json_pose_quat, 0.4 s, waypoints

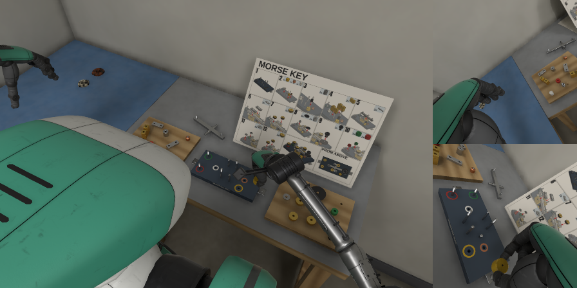R 463 -108 91, 0 0 -100, 80 60 0, 8, tips 15 31 124, 15 63 125, 7 45 63, -10 43 56, -22 41 51. L 284 431 359, 0 0 -100, -100 0 0, 96, tips 15 12 123, 21 -106 124, 4 -106 125, -13 -107 122, -28 -104 102. Base. Camera -45 -220 849, 58 28 -77, 44 -90 1
{"right": {"position": [0.463, -0.108, 0.091], "rotation": [0.000, -0.449, -0.893, 0.000], "gripper": 0.008, "thumb": [0.015, 0.031, 0.124], "index": [0.015, 0.063, 0.125], "middle": [0.007, 0.045, 0.063], "ring": [-0.010, 0.043, 0.056], "little": [-0.022, 0.041, 0.051]}, "left": {"position": [0.284, 0.431, 0.359], "rotation": [0.001, 0.707, -0.707, -0.001], "gripper": 0.096, "thumb": [0.015, 0.012, 0.123], "index": [0.021, -0.106, 0.124], "middle": [0.004, -0.106, 0.125], "ring": [-0.013, -0.107, 0.122], "little": [-0.028, -0.104, 0.102]}, "base": [0.000, 0.000, 0.000]}

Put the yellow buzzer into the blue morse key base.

{"right": {"position": [0.450, -0.063, 0.071], "gripper": 0.000, "thumb": [0.018, 0.056, 0.114], "index": [0.020, 0.035, 0.114], "little": [-0.021, 0.041, 0.051]}}
